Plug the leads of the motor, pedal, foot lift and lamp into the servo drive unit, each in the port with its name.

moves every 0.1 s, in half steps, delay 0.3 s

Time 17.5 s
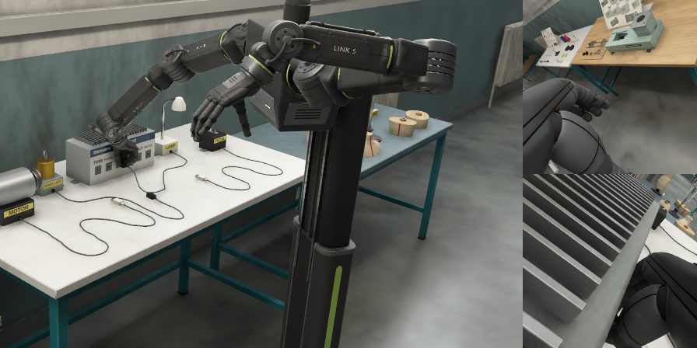C522 R404723802487598514554495584013t511526604i517552606m504551606r489545602l476546592e449629776 L491606556500600500594500534080t513510603i518411604m503410605r489410602l476412586e585571576

hold
R495500503
R502500499
R505500497
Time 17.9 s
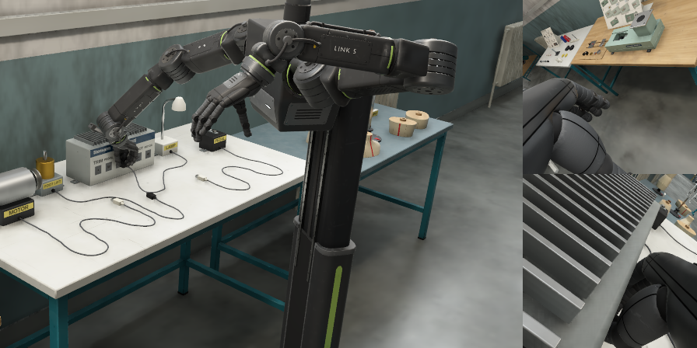C522 R404723802486598513554496584013t511526604i517552606m503551605r489545602l476546592e450629776 L491606556500600500594500534080t513510603i518411604m503410605r489410602l476412586e585571576

R507500495
R507500495
hold
hold
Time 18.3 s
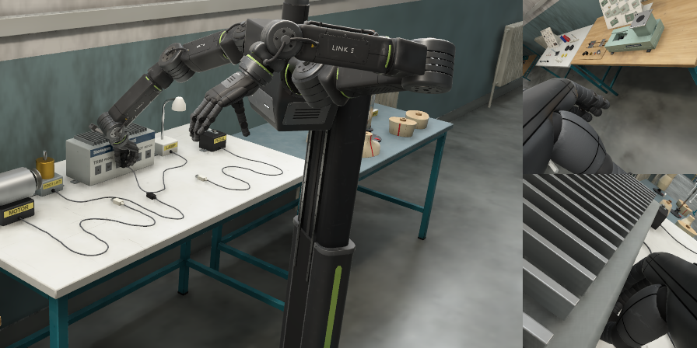C522 R404723802486598514553496584013t512526604i517552606m503551605r490545602l476546592e450628777 L490606557500600500594500534080t513510603i518411604m503410605r489410602l476412586e585571576

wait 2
R503496498t500509498i500495498m500497499r500499500
R502492499t499500500i499500500m500500501r500501500
R504476495t500499500i500501500m500501500l500501500
R505460487t500499500i500501500m500502500r500502500l500502500
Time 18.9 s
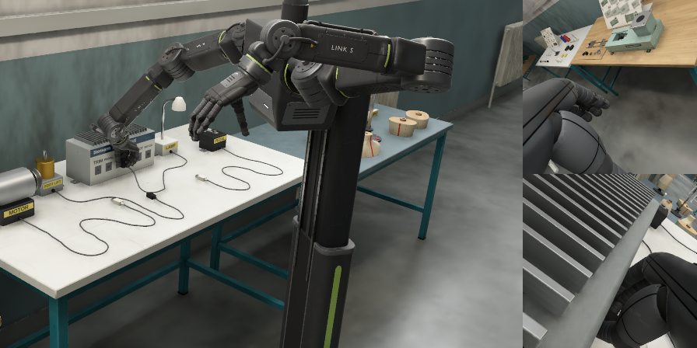C522 R404723801486598514553496585013t513526604i518552606m503551605r490545602l476546592e450627778 L490606557500600500594500534080t513510603i518411604m503410605r489410602l476412586e585571577

R507458464500502500500t500498500i500501500m500502499r500503500l500503500
R506470441500504500500t500496500i500505500m500504500r500506500l500506500e486474497
R506488416498508501500t500492500i500509500m500509500r500515500l500513500e470482474
R504502403498512501500l500512500e460488455
